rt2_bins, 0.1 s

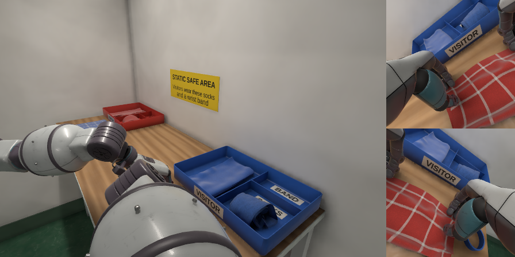R 493 -93 21, -2 0 -100, 100 -3 -2, 24, tips 21 35 153, 29 81 154, 6 80 154. L 506 104 21, 0 0 -100, -100 6 0, 22, tips 22 -37 153, 29 -79 155, 6 -79 155. Base. Camera 283 -411 477, 54 76 -36, 82 -58 1

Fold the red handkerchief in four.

0 127 128 128 128 128 128 215 128 129 128 128 126 128 128 127 128 127 128 128 128 128 128 227 128 127 128 128 129 128 128 129 128 128 128 128
